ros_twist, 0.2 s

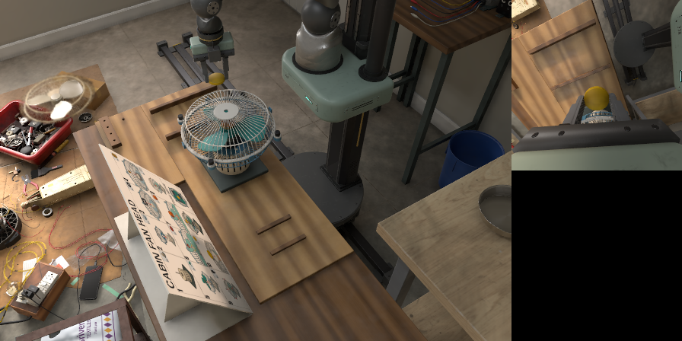R 406 36 1017, 0 0 -100, -97 25 0, 45. Base. Camera 744 1024 1797, -27 -60 -76, -89 45 -4

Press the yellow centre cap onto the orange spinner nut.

twist: {linear: {x: 0.042, y: 0.160, z: 0.152}, angular: {x: 0.00, y: 0.00, z: 0.00}}
gripper: {position: 0.035}
cmd_vel: {linear: {x: 0.000, y: 0.000}, angular: {z: 0.00}}
